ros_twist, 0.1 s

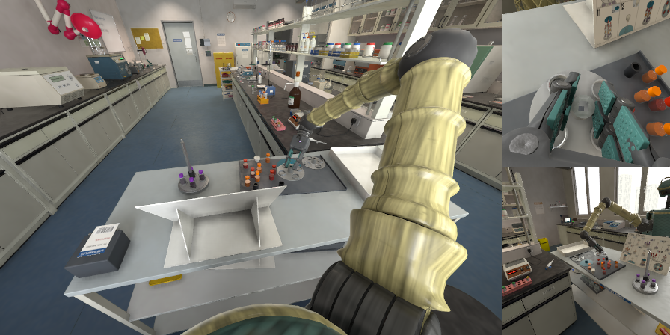R 541 -631 125, -22 66 -72, 95 31 0, 29. Base. Head -37 36. Camera 120 -73 608, 65 -48 -59, -60 -80 -1

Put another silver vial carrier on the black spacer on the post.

twist: {linear: {x: 0.117, y: 0.167, z: 0.139}, angular: {x: 0.01, y: -0.03, z: -0.05}}
gripper: {position: 0.018}
cmd_vel: {linear: {x: 0.000, y: 0.000}, angular: {z: 0.00}}
head: {pan: 0.00, tilt: 0.00}
